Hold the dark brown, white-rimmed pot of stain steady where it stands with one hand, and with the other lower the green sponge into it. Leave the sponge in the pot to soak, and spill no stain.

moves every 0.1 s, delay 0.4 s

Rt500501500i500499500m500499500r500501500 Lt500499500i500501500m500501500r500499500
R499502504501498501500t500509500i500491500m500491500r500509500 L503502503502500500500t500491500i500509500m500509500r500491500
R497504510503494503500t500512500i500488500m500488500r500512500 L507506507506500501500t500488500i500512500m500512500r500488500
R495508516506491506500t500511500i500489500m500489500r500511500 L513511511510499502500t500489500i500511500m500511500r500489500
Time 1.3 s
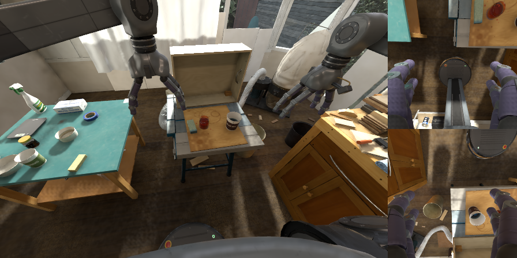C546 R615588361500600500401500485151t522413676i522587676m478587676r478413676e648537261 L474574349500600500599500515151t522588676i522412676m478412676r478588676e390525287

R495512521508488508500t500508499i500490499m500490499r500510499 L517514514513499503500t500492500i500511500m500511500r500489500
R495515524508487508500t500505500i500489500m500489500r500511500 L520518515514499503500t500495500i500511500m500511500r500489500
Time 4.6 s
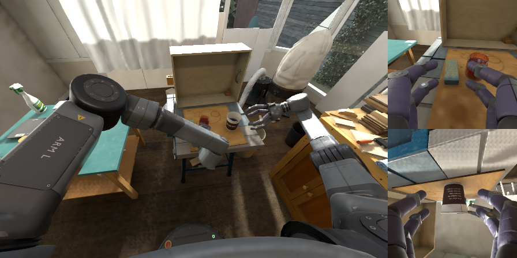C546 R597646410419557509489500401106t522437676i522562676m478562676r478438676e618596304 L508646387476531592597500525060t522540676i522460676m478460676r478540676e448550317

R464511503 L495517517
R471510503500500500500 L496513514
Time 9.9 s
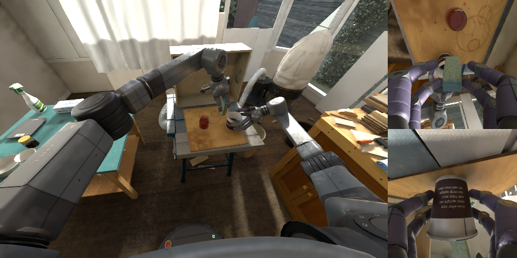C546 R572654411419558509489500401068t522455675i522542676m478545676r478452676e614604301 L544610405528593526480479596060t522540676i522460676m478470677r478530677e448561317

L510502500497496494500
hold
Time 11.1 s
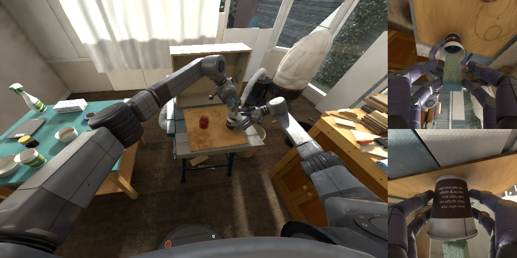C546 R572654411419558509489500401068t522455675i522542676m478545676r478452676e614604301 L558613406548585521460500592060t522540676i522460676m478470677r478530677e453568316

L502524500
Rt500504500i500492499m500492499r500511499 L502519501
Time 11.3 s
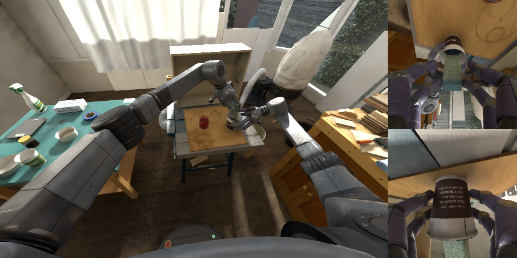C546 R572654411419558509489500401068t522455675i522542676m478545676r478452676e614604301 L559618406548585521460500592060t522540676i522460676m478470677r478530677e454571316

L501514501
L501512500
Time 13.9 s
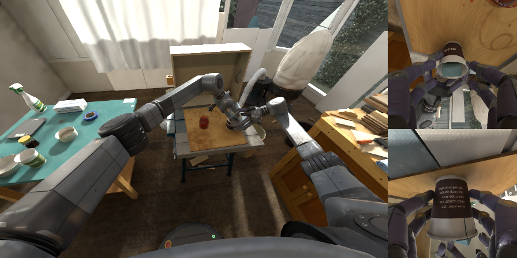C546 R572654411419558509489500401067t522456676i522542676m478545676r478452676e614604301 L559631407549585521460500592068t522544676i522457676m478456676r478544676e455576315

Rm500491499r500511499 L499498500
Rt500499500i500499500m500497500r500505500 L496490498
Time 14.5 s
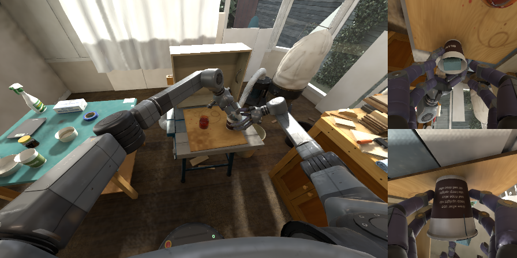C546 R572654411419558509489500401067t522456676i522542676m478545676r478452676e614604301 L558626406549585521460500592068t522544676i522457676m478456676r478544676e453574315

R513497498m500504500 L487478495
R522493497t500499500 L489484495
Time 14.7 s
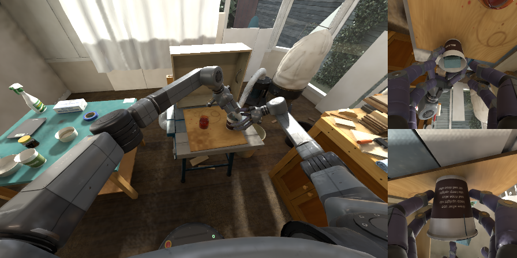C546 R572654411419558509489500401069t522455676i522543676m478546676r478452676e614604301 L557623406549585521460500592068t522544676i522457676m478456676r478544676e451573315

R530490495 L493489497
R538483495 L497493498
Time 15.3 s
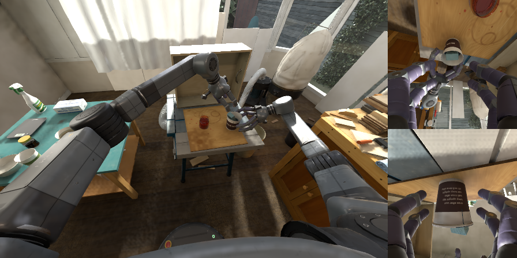C546 R581651410419558509489500401106t522438676i522563676m478563676r478437676e617601300 L550609403549584522460500592068t522544676i522457676m478456676r478544676e441568316

R514476497
R506487498
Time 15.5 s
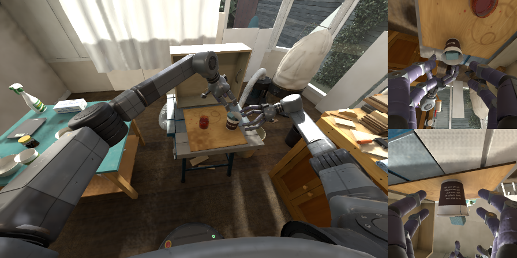C546 R588647410419557509489500401106t522437676i522563676m478563676r478437676e619598301 L549608402549585521460500592068t522544676i522457676m478456676r478544676e441568316

hold
hold
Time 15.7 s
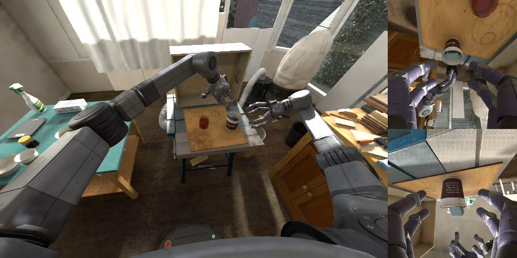C546 R597639409419557509489500401106t522437676i522563676m478563676r478437676e621595301 L549608402549585521460500592068t522544676i522457676m478456676r478544676e441568316

L499500500
hold
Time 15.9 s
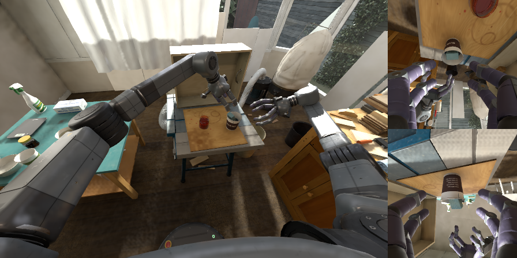C546 R601634408419558509489500401106t522437676i522563676m478563676r478437676e623592301 L549608403549585521460500592068t522544676i522457676m478456676r478544676e441568316

hold
hold
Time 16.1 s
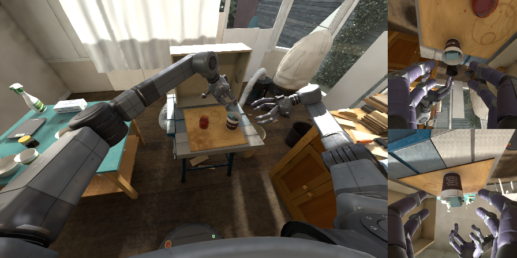C546 R602632408419558509489500401106t522437676i522563676m478563676r478437676e623592301 L549608402549585521460500592068t522544676i522457676m478456676r478544676e441568316

hold
hold
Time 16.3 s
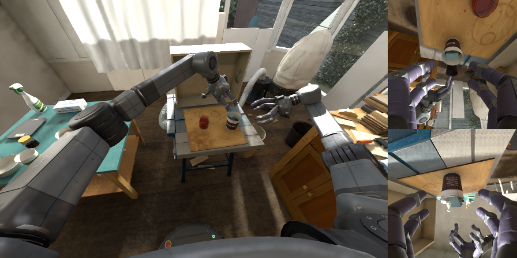C546 R602633408419558509489500401106t522437676i522563676m478563676r478437676e623592301 L549608402549585521460500592068t522544676i522457676m478456676r478544676e441568316

hold
hold
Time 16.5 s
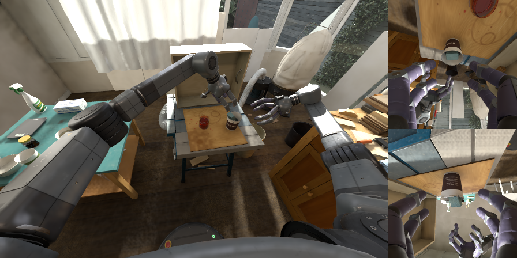C546 R602633408419558509489500401106t522437676i522563676m478563676r478437676e623592301 L549608402549585521460500592068t522544676i522457676m478456676r478544676e441568316

hold
hold
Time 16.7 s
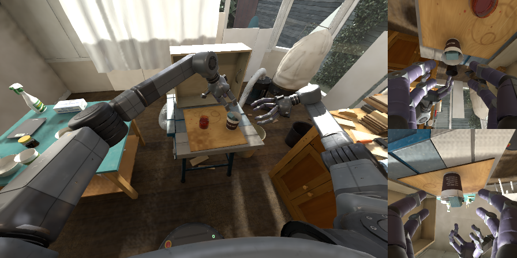C546 R601633408419557509489500401106t522437676i522563676m478563676r478437676e623592301 L549608402549585521460500592068t522544676i522457676m478456676r478544676e441568316

hold
hold
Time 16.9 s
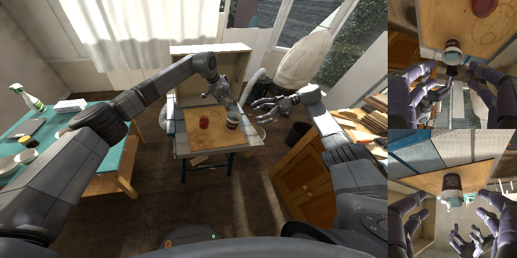C546 R601633408419557509489500401106t522437676i522563676m478563676r478437676e623592301 L549608402549585521460500592068t522544676i522457676m478456676r478544676e441568316

hold
hold
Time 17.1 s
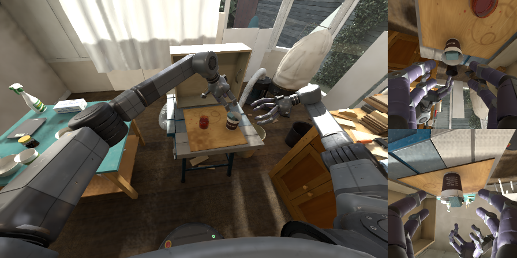C546 R601633408419557509489500401106t522437676i522563676m478563676r478437676e623592301 L549608402549585521460500592068t522544676i522457676m478456676r478544676e441568316

done
